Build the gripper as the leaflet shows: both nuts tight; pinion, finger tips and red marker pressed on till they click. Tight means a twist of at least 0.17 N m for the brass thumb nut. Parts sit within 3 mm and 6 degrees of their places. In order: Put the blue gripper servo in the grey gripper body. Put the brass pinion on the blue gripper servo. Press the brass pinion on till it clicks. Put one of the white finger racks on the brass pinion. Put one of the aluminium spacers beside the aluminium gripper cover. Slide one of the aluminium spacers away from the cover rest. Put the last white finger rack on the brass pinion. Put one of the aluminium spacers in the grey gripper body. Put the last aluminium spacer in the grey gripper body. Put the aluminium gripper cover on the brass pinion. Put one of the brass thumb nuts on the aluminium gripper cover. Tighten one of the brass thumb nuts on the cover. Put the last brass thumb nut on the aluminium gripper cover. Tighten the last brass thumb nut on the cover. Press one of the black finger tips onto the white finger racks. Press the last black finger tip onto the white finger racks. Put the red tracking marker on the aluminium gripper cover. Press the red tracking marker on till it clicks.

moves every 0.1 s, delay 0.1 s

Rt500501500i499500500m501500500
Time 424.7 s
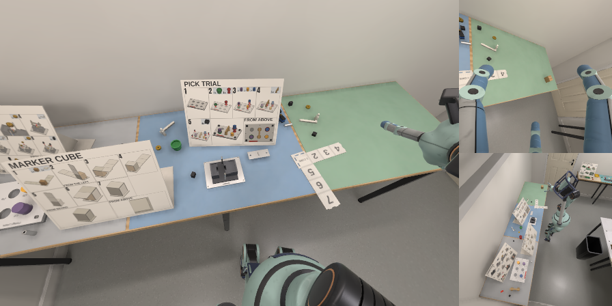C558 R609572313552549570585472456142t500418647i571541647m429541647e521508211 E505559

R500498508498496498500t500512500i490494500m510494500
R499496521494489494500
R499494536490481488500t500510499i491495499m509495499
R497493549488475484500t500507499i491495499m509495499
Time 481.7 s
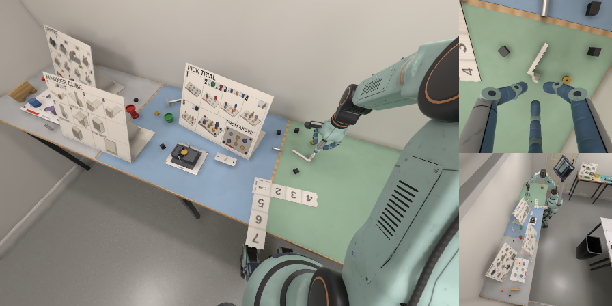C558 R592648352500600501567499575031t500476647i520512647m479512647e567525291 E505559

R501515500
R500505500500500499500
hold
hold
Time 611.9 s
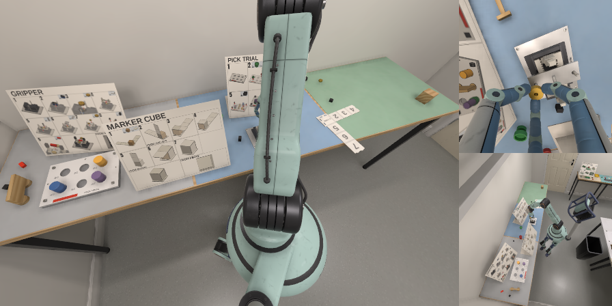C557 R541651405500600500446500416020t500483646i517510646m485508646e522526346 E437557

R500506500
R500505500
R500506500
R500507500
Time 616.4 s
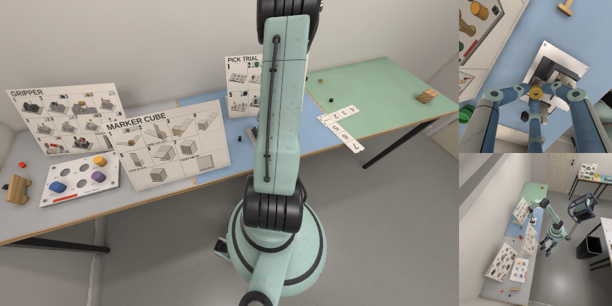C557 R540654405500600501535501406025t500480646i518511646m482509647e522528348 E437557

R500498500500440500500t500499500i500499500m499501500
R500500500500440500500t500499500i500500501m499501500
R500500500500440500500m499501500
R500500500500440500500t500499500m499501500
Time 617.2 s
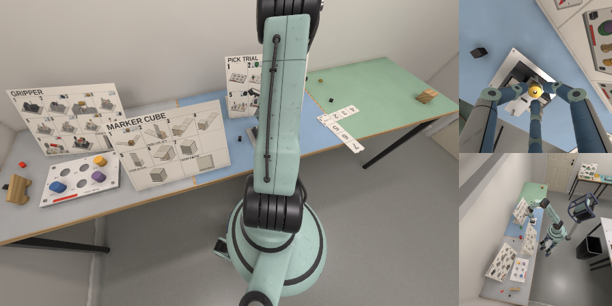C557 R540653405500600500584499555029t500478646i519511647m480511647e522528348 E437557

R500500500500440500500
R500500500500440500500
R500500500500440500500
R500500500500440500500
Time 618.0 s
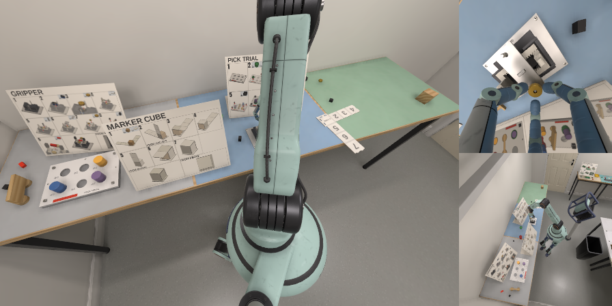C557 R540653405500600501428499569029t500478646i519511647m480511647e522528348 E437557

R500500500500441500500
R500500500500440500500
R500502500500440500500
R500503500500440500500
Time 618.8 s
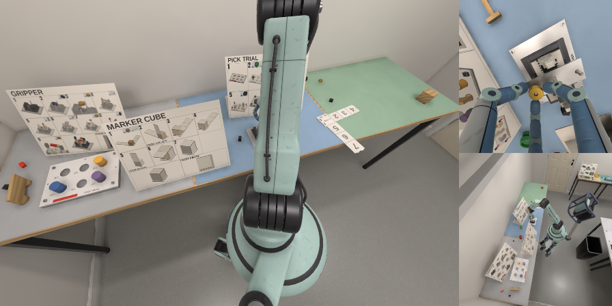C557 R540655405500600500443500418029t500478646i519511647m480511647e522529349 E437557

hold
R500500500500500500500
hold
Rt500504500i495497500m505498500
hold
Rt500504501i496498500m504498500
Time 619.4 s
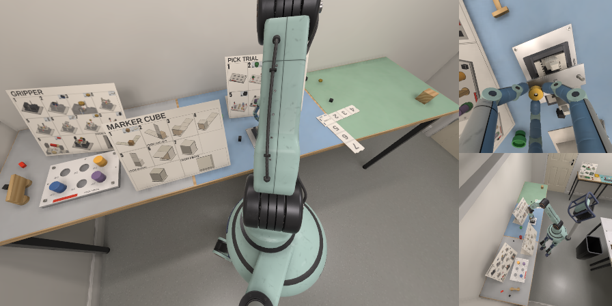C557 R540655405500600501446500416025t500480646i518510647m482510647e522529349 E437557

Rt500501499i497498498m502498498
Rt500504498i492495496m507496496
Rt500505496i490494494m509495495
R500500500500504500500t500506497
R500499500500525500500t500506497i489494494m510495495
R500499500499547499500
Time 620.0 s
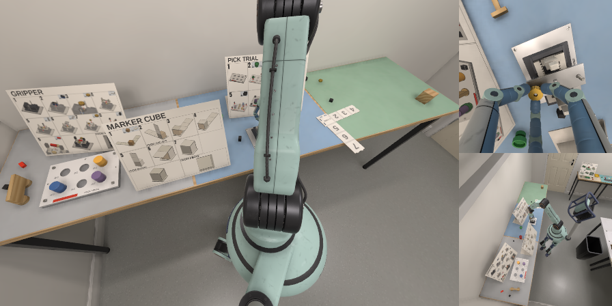C557 R540655405500600500444500417020t500482645i516509646m484509646e522529349 E437557

R500499500499557499500t500507497m510494495
R500499500500560500500t500508496i487494493m511492493
R500499500500561500500t500510496i485493492m513491493
R500499500500560500500i484493492
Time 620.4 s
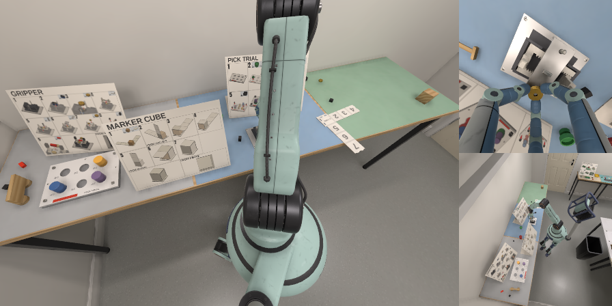C557 R540655404500600500402500480020t500482645i516508646m485509646e522529349 E437557

R500499500500559500500
R500499500500560500500
R500499500500560499500t500510495m513492492
R500499500500560499500
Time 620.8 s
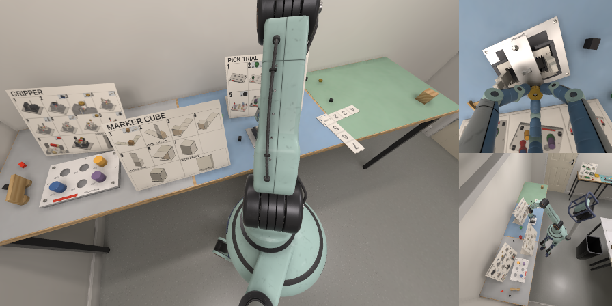C557 R540655405500600500424500565019t500482646i515508646m485509646e522529349 E437557

R500499500500560500500
R500499500500561500500
R500499500500560500500
R500499500500560500500
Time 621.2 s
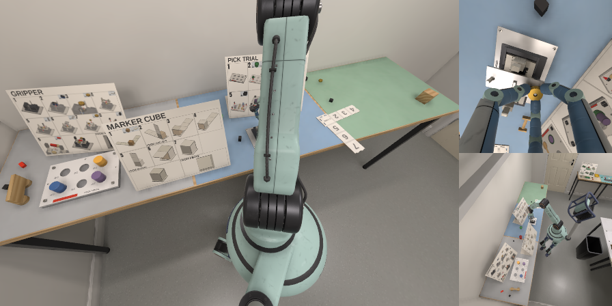C557 R540655405500600500503500600019t500482645i515508646m485509645e522529349 E437557

R500499500500560500500
R500499500500560500500
R500499500500559500500
R500499500500560499500
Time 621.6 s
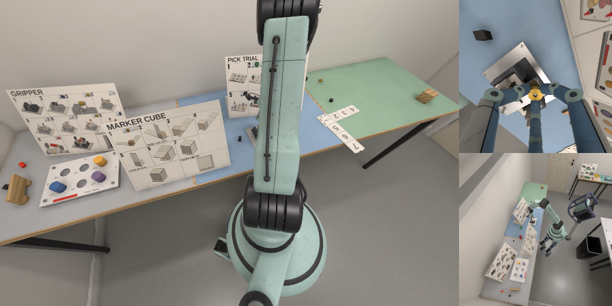C557 R540655405500600500580500560019t500482645i515508646m485509646e522529349 E437557

R500499500500560499500
R500499500500559500500
R500499500500560500500
R500499500500560499500m513491493
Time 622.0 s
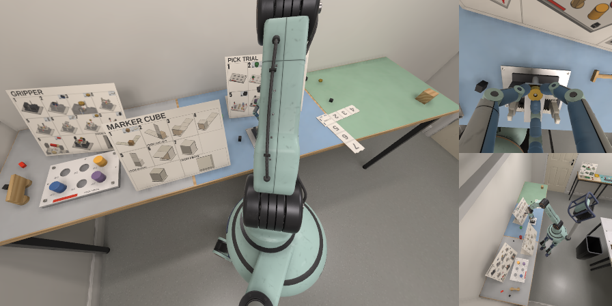C557 R540655405500600500597500475019t500482645i515508646m485509646e523529349 E437557

R500499500500559499500
R500499500500560500500
R500499500500560500500
R499499500500556499500
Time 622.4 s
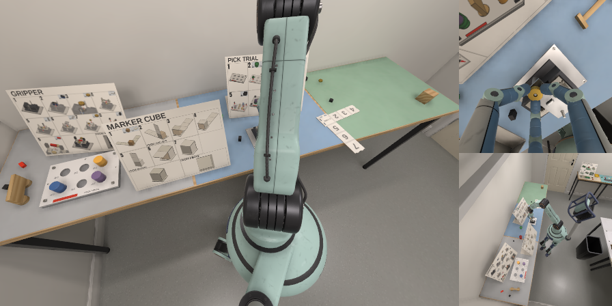C557 R541655405500600500541500409019t500482645i515509646m484509646e523529349 E437557

R499499500500535499500
R500499500500512500500
hold
Rt500506497i490496495m508494495
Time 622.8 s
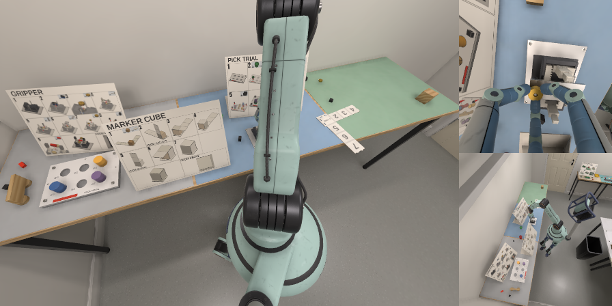C557 R540655405500600500488500401019t500482645i515509646m484509646e522529349 E437557

R500499500500500500500
hold
R500499500500497500500t500503499i495498498m505497498
R499499500500493500500t500501500i500499500m501500500
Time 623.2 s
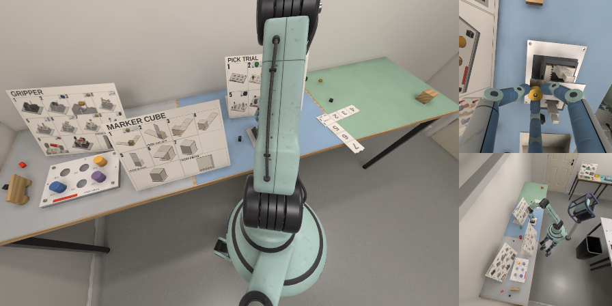C557 R540655405500600500488500401020t500482645i515509646m484509646e522529349 E437557

R499497500500482500500t500498500i502501500m499501500
R500496500500466500500m499501500
R500496500500452500500
R500496500500445501500t500501500
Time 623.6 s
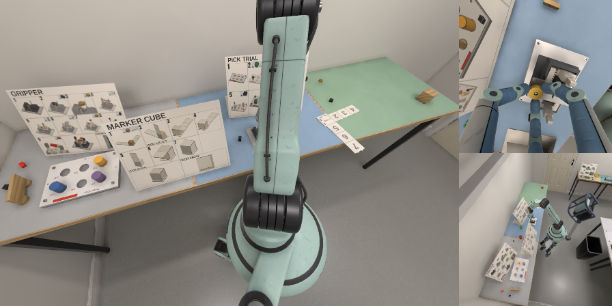C557 R540654405500600500517500402024t500480645i517510647m483510646e522528348 E437557

R500497500500441501500t500501500
R500499499500440500500t500500501i502501500m499501500
R500500499500440500500t500498501m498501500
R500500500500440500500
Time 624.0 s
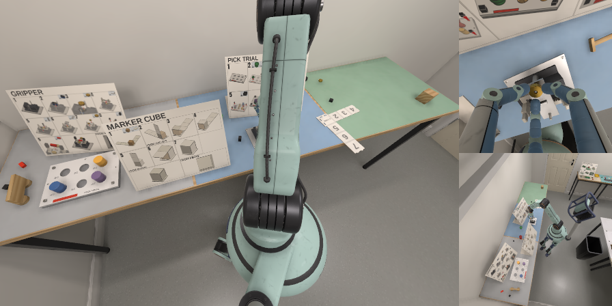C557 R540653405500600500586500449024t500481646i518510646m482510646e522528348 E437557

R500500500500441501500t500498500
R500500500500440501500
R500500500500441500500t500499500
R500500500500440500500
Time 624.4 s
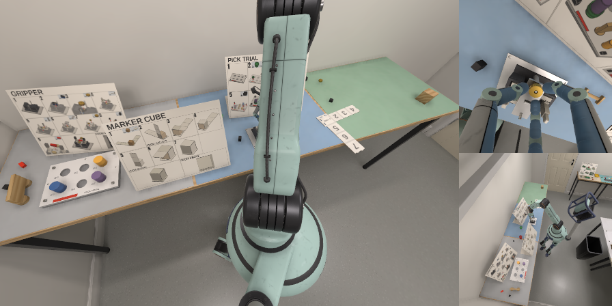C557 R540653404500600500594500534028t500478646i519511646m481511646e522528348 E437557

R500500500500440500500
R500500500500440500500
R500500500500440500500
R500500500500441501500
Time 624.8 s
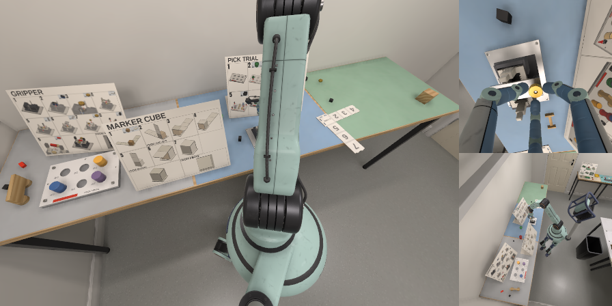C557 R540653404500600500531500595028t500478646i519511646m481511646e522528348 E437557

R500500500500440501500
R500500500500441500500
R500500500500441500500
R500500500500440500500
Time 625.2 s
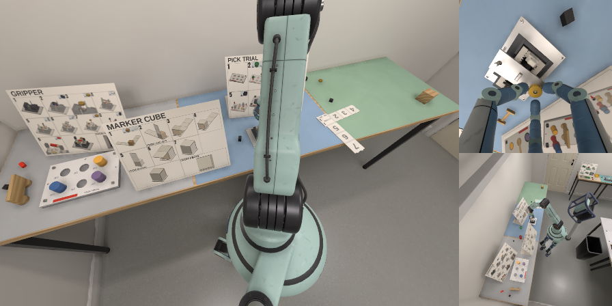C557 R540653404500600500446500584028t500478646i519511646m481511646e522528348 E437557

R500500500500439500500
R500500500500440500500
R500501500500441500500
R500503500500441500500
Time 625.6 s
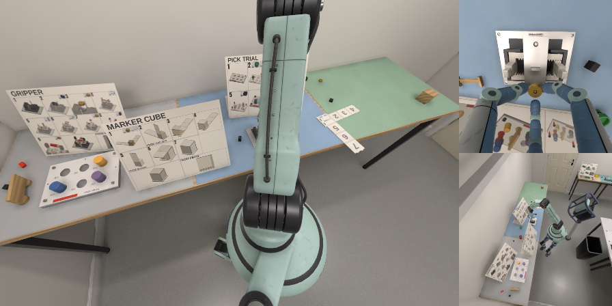C557 R540653404500600500400500509028t500478646i519511646m481511646e522528348 E437557

R500504500500440500500
R500505500500440500500
R500504500500453500500
R500502500500477500500
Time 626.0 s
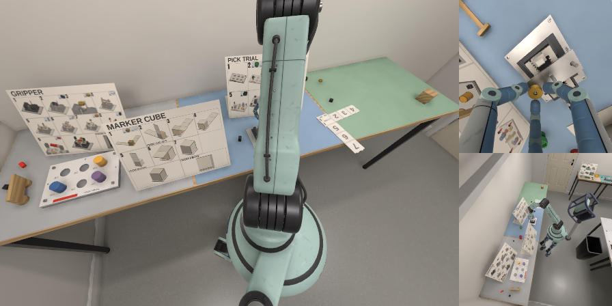C557 R540655405500600500430500428028t500478646i519511646m481511646e522529349 E437557

hold
hold
Rt500504500i496498500m503498500
hold
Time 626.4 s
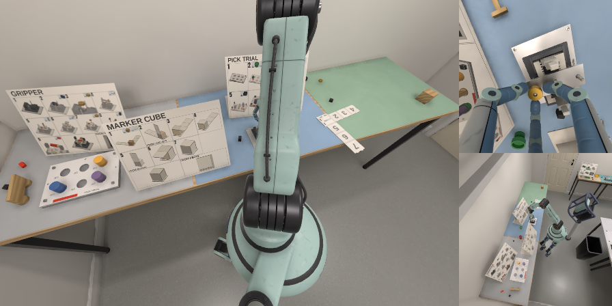C557 R540655404501600500446500416028t500478646i519511646m481511646e522529349 E437557

Rt500504500i496497500m503498500
Rt500501499i499499499m501500499
Rt500505497i493496496m507496496
Rt500510495i487492492m513493493
R500500500500504500500t500512495i485491492m514492493
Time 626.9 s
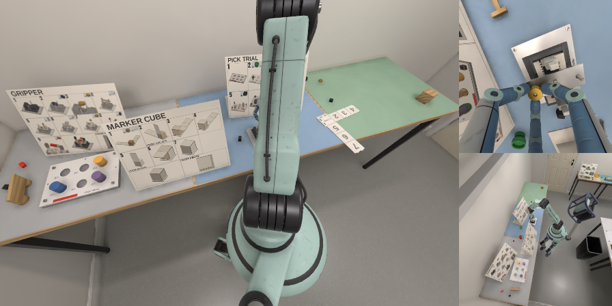C557 R540655404501600500446500416021t500481646i516509646m484509645e522529349 E437557

R500499500500525501500
R500499501501547501500
R500499501500558500500
R500499500500560500500i486493492m512491493
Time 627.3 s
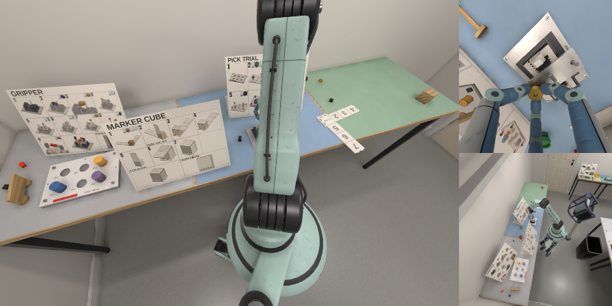C557 R540655405500600500414500450019t500482646i516509646m485510645e523529349 E437557

R500499500500559500500
R500499500499559500500
R500499500499560500500
R500499500500560500500
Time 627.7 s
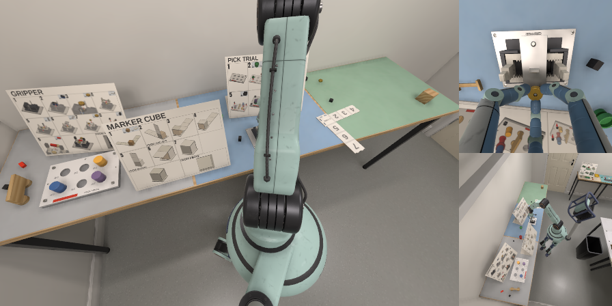C557 R540655405500600500406500535019t500482646i515509646m485509645e523529349 E437557

R500499500500560500500
R500499500499561500500
R500499500499560500500
R500499500500560500500
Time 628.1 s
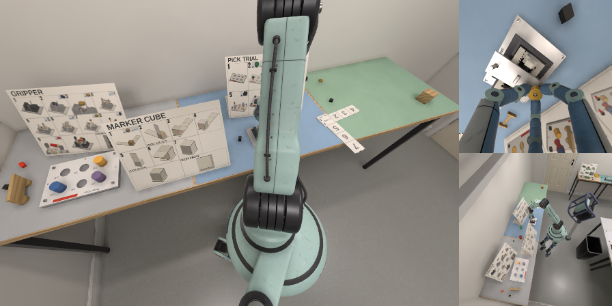C557 R540655405500600500470500595019t500482646i515509645m485509645e523529349 E437557

R500499500500560500500
R500499500500560500500
R500499500500560500500
R500499500500560500500m512490493
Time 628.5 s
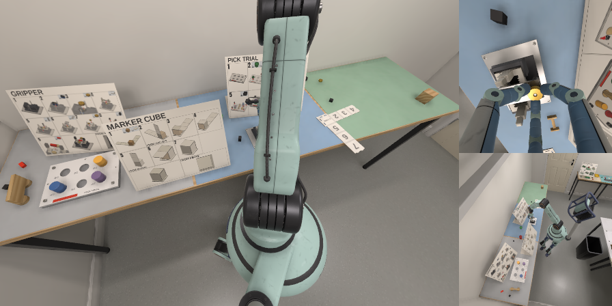C557 R540655405500600500556500583019t500482646i515509645m485509645e523529349 E437557

R500499500500560500500
R500499500500561500500
R500499500499560500500
R500499500499559500500
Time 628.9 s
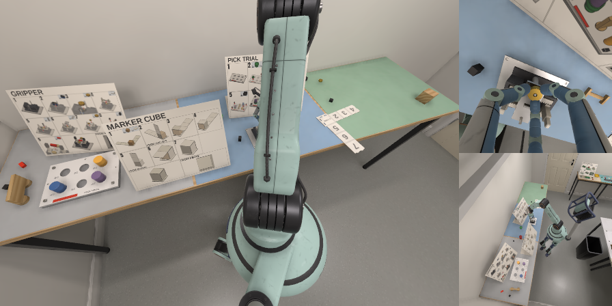C557 R540655405500600500600500508019t500482646i515509645m484508645e523529349 E437557

R500499500500560500500
R500499500500560500500
R500499500500560500500
R499499500500560499500
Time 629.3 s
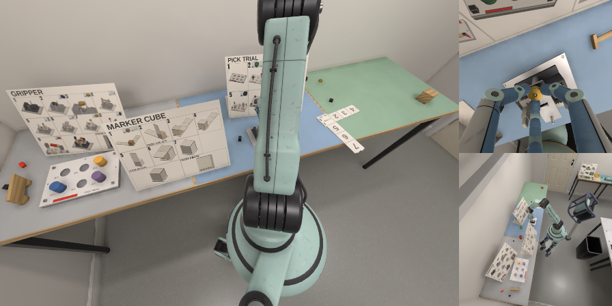C557 R541656405499600500569501428019t500482646i515509645m484508645e523529349 E437557

R499499500499560499500
R500499500499556500500
R500499501500535500500
R500499501500513500500
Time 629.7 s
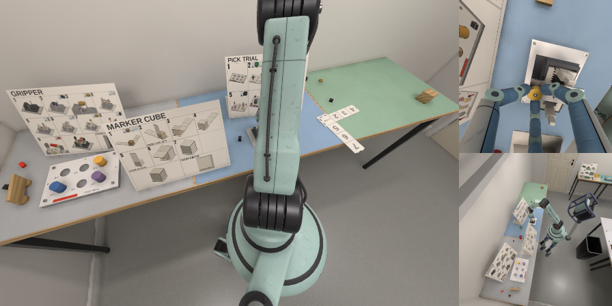C557 R541656404500600500493500400019t500482646i515509645m484508646e523529349 E437557

hold
hold
R500499500500495500500t500505498i493496497m507495497
R500498500500487500500t500499500i500499500m501500500
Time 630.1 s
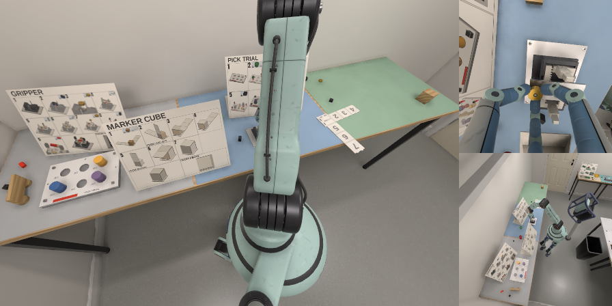C557 R541656405499600500489500401019t500482646i515509645m484508646e523529349 E437557

R500496500501473500500t500498500i502501500m498501500
R500495500501459500500
R500496500500448500500
R500497500500442500500
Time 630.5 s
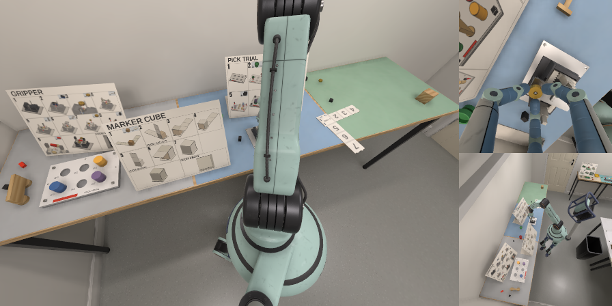C557 R541654405500600501535501407024t500480646i516510646m482509646e523528348 E437557

R500498500500441500500t500498500i502500500m499501500
R500499500500440500500i502501501
R500500500500440500500t500498501i502501501m499501501
R500501500500441500500i502501501m499501501
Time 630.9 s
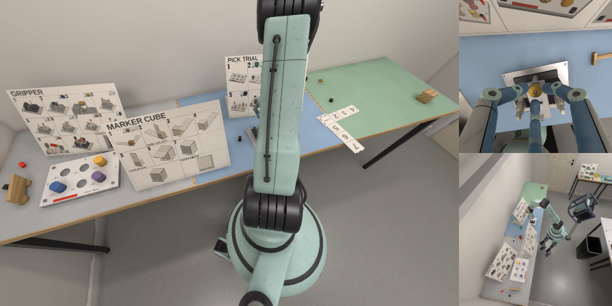C557 R541653405500600500595500469026t500478646i518511646m481510646e522528348 E437557

R500501500501440501500
R500500500501440501500
R500500500500441500500
R500500500500440500500
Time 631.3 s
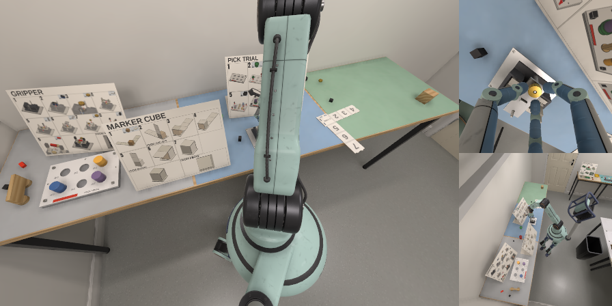C557 R541653405499600501584500554029t500478647i519511646m480511647e522528348 E437557

R500500500500440500500
R500500500500440500500
R500500500500440500500
R500500500501440500500
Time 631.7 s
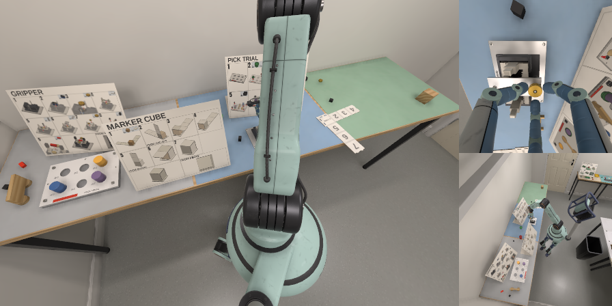C557 R541653405500600500510500600029t500478647i519511647m480511647e522528348 E437557

R500500500501440500500
R500500500500441500500
R500500500500440500500
R500500500500440500500
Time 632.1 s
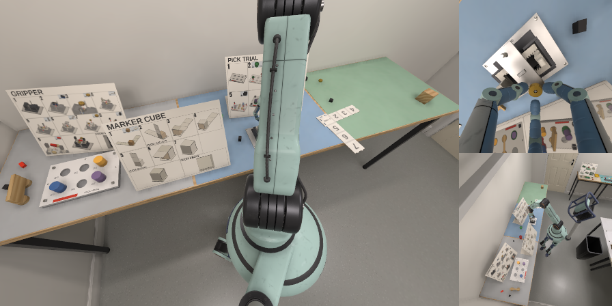C557 R541653405500600500428499570029t500478647i519511647m480511647e522528348 E437557

R500500500500441500500
R500500500500441500500
R500501500501440500500
R500503500501439500500
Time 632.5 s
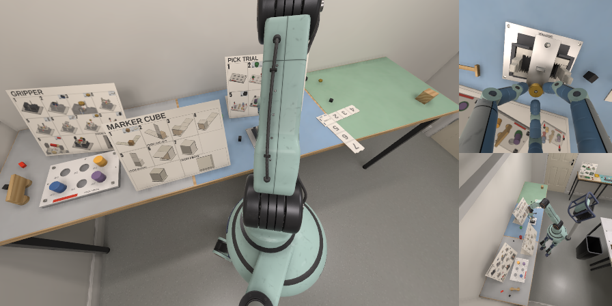C557 R541653405500600500401500488029t500478647i519511647m480511647e523528348 E437557

R500505499500440500500
R500505500500445500500
R500503500501465500500
R500501500501487500500
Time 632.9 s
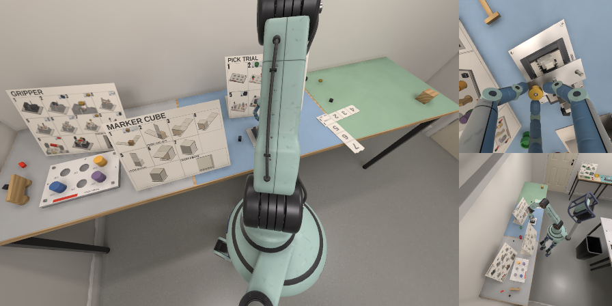C557 R541655405500600500442500419029t500478647i519511647m480511647e523529349 E437557

hold
hold
Rt500505500i496497500m505498500
hold
Rm504498500
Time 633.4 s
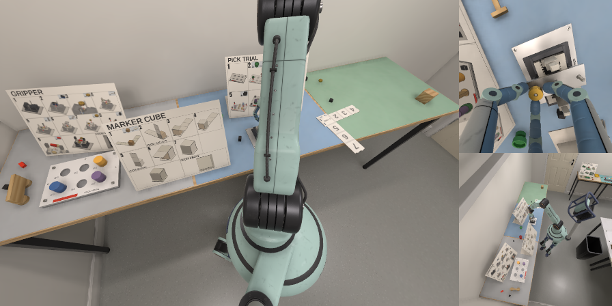C557 R541655405500600501446500416027t500479647i519511647m481511647e523529349 E437557

Rt500503498i496498498m505497497
R500500500499504500500t500506497i492496496m509495495
R499500500499525500500t500506497
R499499500499547499500t500506497i492496496
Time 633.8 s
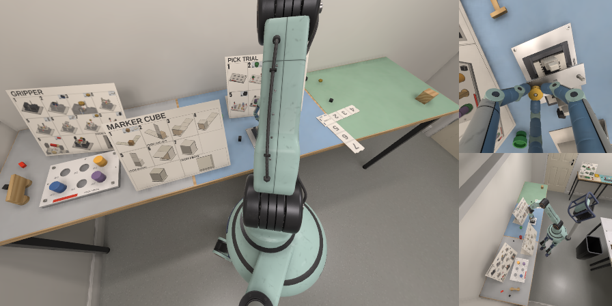C557 R541655405500600500444500417021t500482646i516509646m484509646e523529349 E437557

R500499500500558499500t500508496i490496495m509494495
R500499500500560500500t500509496i487495494m511493494
R500499500500560500500t500511495i485494492m513491492
R499499500500559499500i484493492m514491492
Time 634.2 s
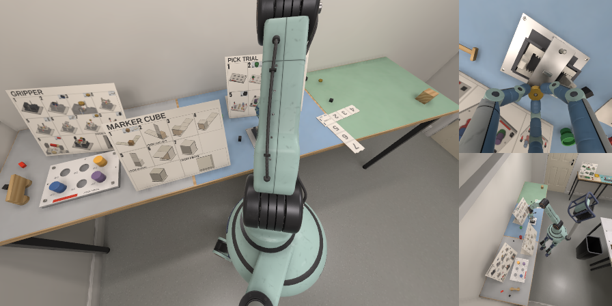C557 R540656405500600500402500482020t500482646i516508646m485509646e523529349 E437557

R499499500500560499500t500511495
R500499500500560500500
R500499500500560500500
R500499500500560500500
